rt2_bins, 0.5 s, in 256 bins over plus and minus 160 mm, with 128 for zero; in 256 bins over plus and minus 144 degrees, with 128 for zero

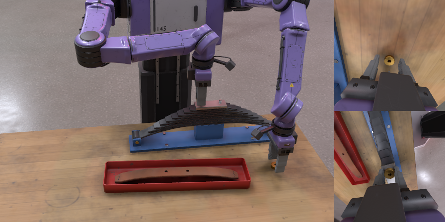R 370 27 169, 0 0 -100, -99 16 0, 29. L 561 232 25, -1 0 -100, 100 -5 -1, 54. Base. Camera 1517 -308 894, -82 16 -55, 19 98 0

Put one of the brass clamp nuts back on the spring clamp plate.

0 128 127 128 128 128 72 255 128 128 125 128 128 128 109 128 128 128
